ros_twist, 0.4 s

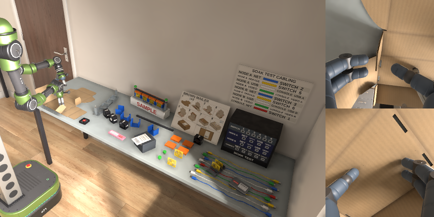R 483 -43 19, 3 -4 -100, -62 -79 1, 73, tips 0 -45 145, 12 44 147, -12 45 146. L 593 106 88, -21 6 -98, 0 -100 -6, 34, tips 0 26 130, 12 -25 131, -12 -25 131. Base. Camera -584 -1607 1143, 74 41 -54, 52 -85 7

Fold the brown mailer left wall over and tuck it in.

right_twist: {linear: {x: -0.001, y: 0.000, z: 0.001}, angular: {x: 0.00, y: 0.00, z: 0.00}}
right_gripper: {position: 0.069}
right_thumb: {thumb_x: 0.000, thumb_y: 0.000, thumb_z: 0.000}
right_index: {index_x: 0.000, index_y: 0.000, index_z: 0.000}
right_middle: {middle_x: 0.000, middle_y: 0.000, middle_z: 0.000}
left_twist: {linear: {x: -0.001, y: 0.000, z: 0.001}, angular: {x: 0.00, y: 0.00, z: 0.00}}
left_gripper: {position: 0.035}
left_thumb: {thumb_x: 0.000, thumb_y: 0.000, thumb_z: 0.000}
left_index: {index_x: 0.000, index_y: 0.000, index_z: 0.000}
left_middle: {middle_x: 0.000, middle_y: 0.000, middle_z: 0.000}
cmd_vel: {linear: {x: 0.000, y: 0.000}, angular: {z: 0.000}}
